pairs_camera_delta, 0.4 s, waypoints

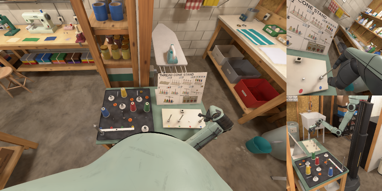R 465 156 826, 5 52 85, 54 -73 42, 20, tips 20 29 149, 20 82 149, 8 52 90, -14 49 79. Base. Head 12 54. Camera 1748, 0 -58 -81

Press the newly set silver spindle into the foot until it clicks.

position x=-8 y=-10 z=-15 rotation rx=-1.4 ry=-0.8 rz=+0.7 grip=-6 thumb thumb_x=+0 thumb_y=+6 thumb_z=-1 index index_x=+0 index_y=-3 index_z=+0 middle middle_x=+0 middle_y=+0 middle_z=-2 ring ring_x=+0 ring_y=+0 ring_z=+0 | base forward=+0 left=+0 turn_left=+0.0
